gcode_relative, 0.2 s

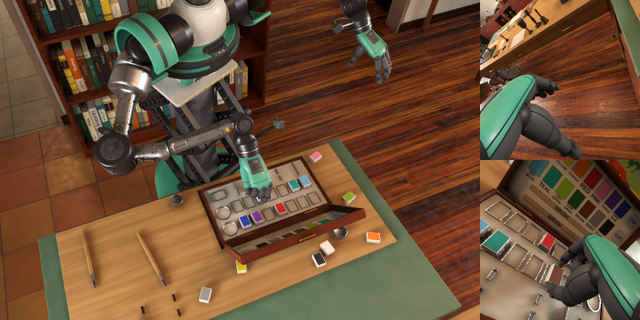R 478 -193 50, -1 0 -100, 92 -40 0, 18, tips 15 23 124, 15 67 125, 7 45 63, -10 43 56, -22 42 50. L 448 342 148, 1 0 -100, -100 -1 -1, 96, tips 15 12 123, 21 -106 124, 4 -106 125, -13 -107 122, -28 -104 102. Base. Camera 903 -722 1075, -42 44 -79, 72 69 0

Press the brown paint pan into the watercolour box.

T1 G91 G1 X0.2 Y0.0 Z-0.6 A0.0 B0.0 C0.0 S2.6
